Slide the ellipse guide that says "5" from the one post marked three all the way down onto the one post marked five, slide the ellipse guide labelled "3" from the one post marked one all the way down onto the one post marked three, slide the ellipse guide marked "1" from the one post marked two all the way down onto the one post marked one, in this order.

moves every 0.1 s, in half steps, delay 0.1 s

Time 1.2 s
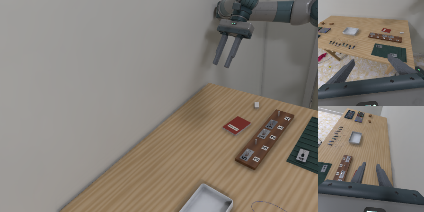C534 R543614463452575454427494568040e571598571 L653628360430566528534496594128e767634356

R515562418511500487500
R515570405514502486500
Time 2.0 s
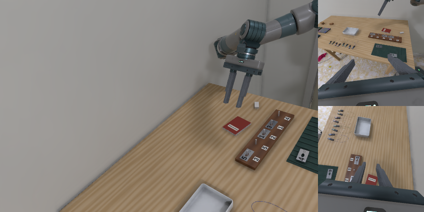C534 R547641428467589468427498569040e563621524 L653628360430566528534496594128e767634356

R514580398512502485500
R514580398513502483500
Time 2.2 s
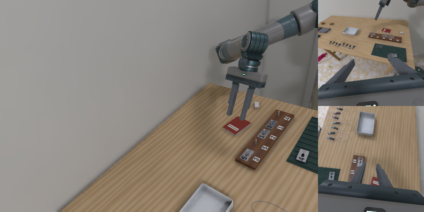C534 R548648419471592473428498569040e563622514 L653628360430566528534496594128e767634356

R513586411513500483500
R511592427512500485500
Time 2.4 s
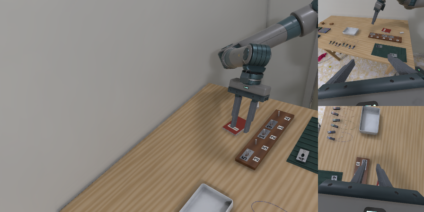C534 R549656410476594477428499569040e565625504 L653628360430566528534496594128e767634356

R507588453509502488500
R504572478505502493500
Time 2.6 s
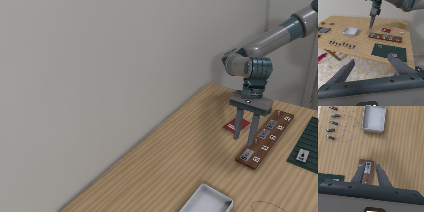C534 R550664405480596481428499569040e567627498 L653628360430566528534496594128e767634356

R502548494501500496500
R501526503
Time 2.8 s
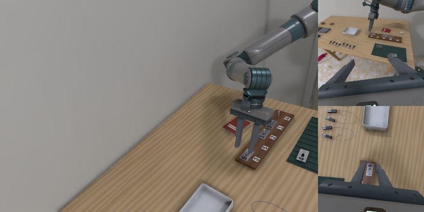C534 R550670404482597482428499570040e568629498 L653628360430566528534496594128e767634356

hold
R501502503
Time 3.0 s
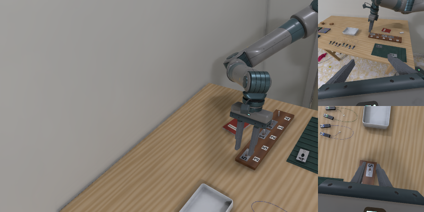C534 R550671404482597482428500569040e568630498 L654628360430566528534496594128e767634356

hold
R502498501
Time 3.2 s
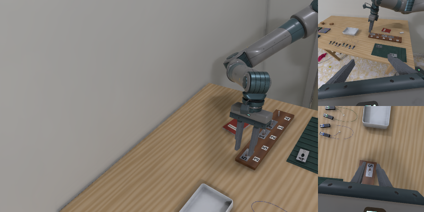C534 R550671404482597481428500569040e568630498 L653628360430566528534496594128e767634356

hold
hold
L502498501
hold
R503496503
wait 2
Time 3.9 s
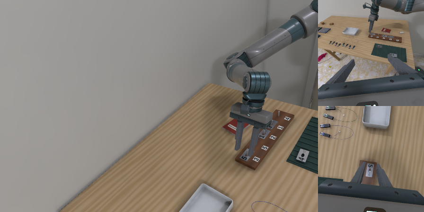C534 R550671404482597481428500569040e568630498 L653628360430566528534496594128e767634356

hold
R502500501
R503512499500502500500
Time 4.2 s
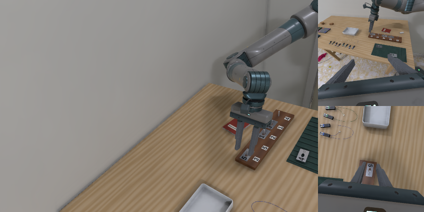C534 R550671404482597481428500569040e568630498 L653628360430566528534496594128e767634356

R501528498
R501540498
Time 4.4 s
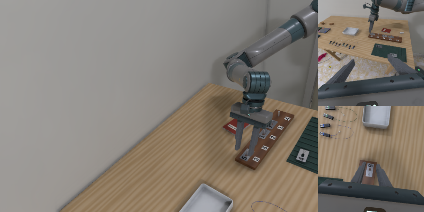C534 R550672404482597481428500570040e569631498 L653628360430566528534496594128e767634356

R500542500
R502534501
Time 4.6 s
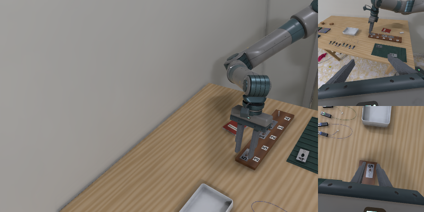C534 R550676404482597482429500570040e569633498 L653628360430566528534496594128e767634356

R503524503
hold
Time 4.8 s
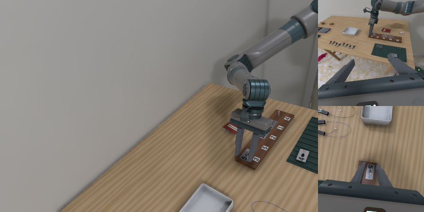C534 R550679404482597482429500570040e570634499 L653628360430566528534496594128e767634356

R502502501
hold
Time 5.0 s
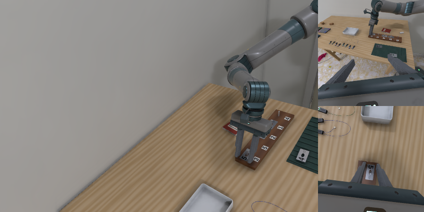C534 R550680404482597481429500570040e570634499 L654628360430566528534496594128e767634356

hold
R502502501500500500488
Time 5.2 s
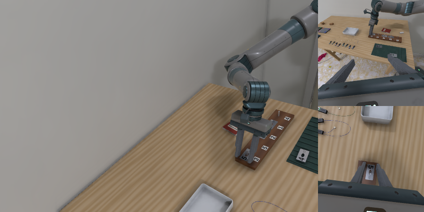C534 R550680404482597481429500570040e570634499 L654628360430566528534496594128e767634356

hold
R502502501500500500497
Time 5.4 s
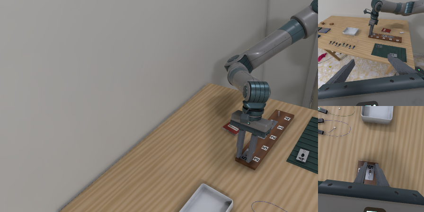C534 R550680404482597481429500570029e570634499 L654628360430566528534496594128e767634356

hold
hold
R501502503500500500496
R501502503500500500508
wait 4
R502490501
R502478501
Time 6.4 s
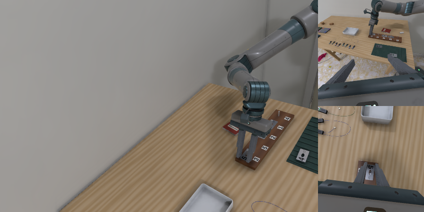C534 R550680404482597481429500570029e570634499 L654628360430566528534496594128e767634356

R502456501
R503438503
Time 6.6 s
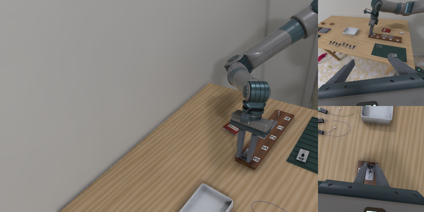C534 R550678404482597482429500570029e569633499 L653628360430566528534496594128e767634356

R511432511
R521438523
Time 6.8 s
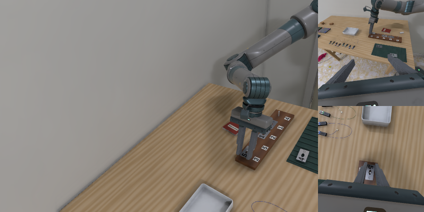C534 R550673404482597481429500570029e568630499 L653628360430566528534496594128e767634356

R542460542
R557482558
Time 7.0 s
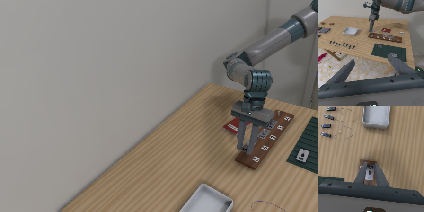C534 R552668406481596481429500570029e568629501 L654628360430566528534496594128e767634356

R558504561
R547520550
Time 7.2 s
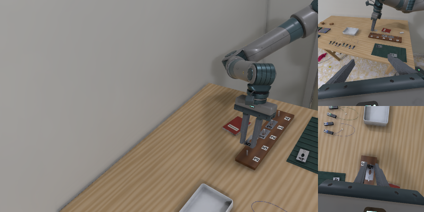C534 R557666411481596481429500570029e567630506 L654628360430566528534496594128e767634356

R531528531
R516528515
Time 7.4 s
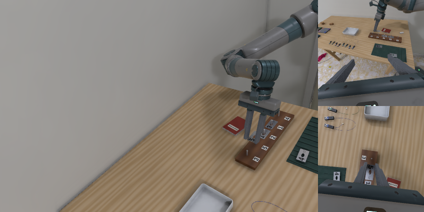C534 R561668415481596481429500570029e567631509 L654628360430566528534496594128e767634356

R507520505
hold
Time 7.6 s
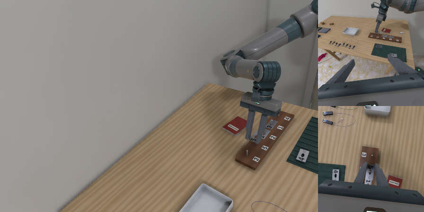C534 R562671416482597481429500570029e567632509 L653628360430566528534496594128e767634356

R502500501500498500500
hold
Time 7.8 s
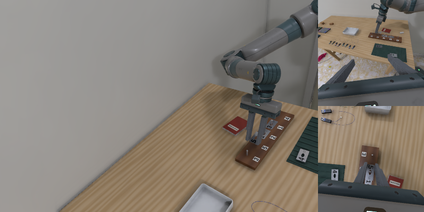C534 R562672416482597482429500570029e567633510 L653628360430566528534496594128e767634356

hold
R502498501496500505500
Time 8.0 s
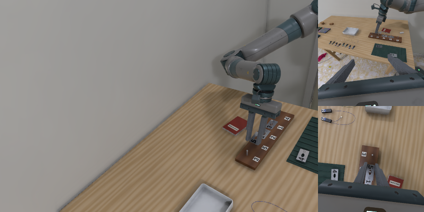C534 R562672416482597482428500569029e567633510 L653628360430566528534496594128e767634356

R502500501490500509500
R503502503487500512500
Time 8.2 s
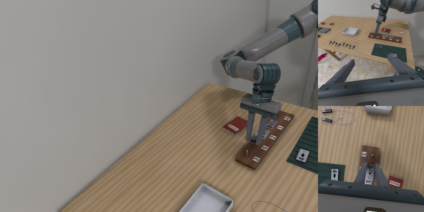C534 R562672416481596480428500569029e567633511 L653628360430566528534496594128e767634356

R502502505489500511500
R501510503493500508500
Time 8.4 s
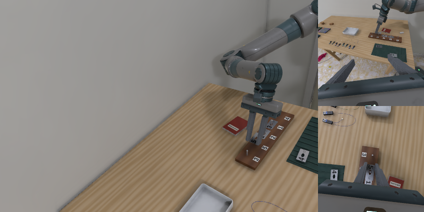C534 R562672416477594476428500569029e567634514 L653628360430566528534496594128e767634356

R502522501497500503500
R502530501
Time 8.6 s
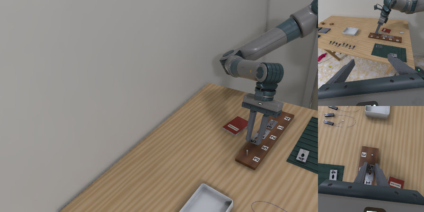C534 R562673417475593475428500569029e567635515 L654628360430566528534496594128e767634356

R502530501
R502524501
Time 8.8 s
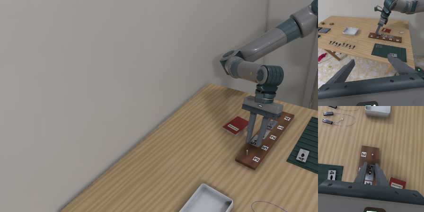C534 R562676416475593474428500569029e568636515 L653628360430566528534496594128e767634356

R502520501
hold
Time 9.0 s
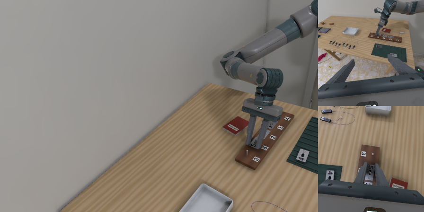C534 R562679416475593474428500570029e568637516 L653628360430566528534496594128e767634356

hold
hold
